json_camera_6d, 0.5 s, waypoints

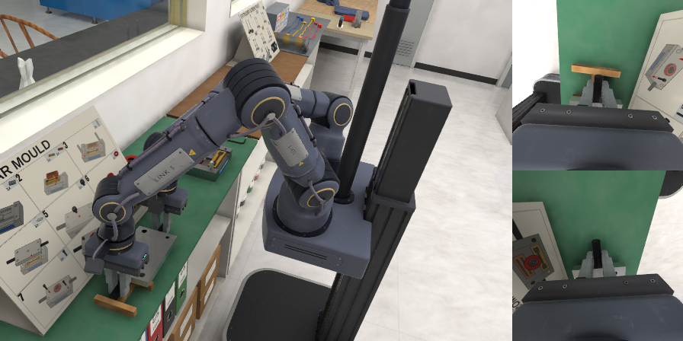R -237 145 987, -15 85 50, 96 23 -12, 15. L -282 242 811, -14 85 50, -97 -23 12, 15. Base. Camera 724, 13 -82 -56
{"right": {"position": [-0.237, 0.145, 0.987], "rotation": [0.218, -0.466, 0.857, 0.965, 0.234, -0.118], "gripper": 0.015}, "left": {"position": [-0.282, 0.242, 0.811], "rotation": [-0.218, 0.467, -0.857, -0.966, -0.229, 0.120], "gripper": 0.015}, "base": [0.000, 0.000, 0.000]}

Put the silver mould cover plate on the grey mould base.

{"right": {"position": [-0.232, 0.117, 0.967], "rotation": [0.227, -0.521, 0.823, 0.964, 0.239, -0.115], "gripper": 0.000}, "left": {"position": [-0.280, 0.231, 0.802], "rotation": [-0.227, 0.523, -0.821, -0.965, -0.236, 0.116], "gripper": 0.000}, "base": [0.000, 0.000, 0.000]}
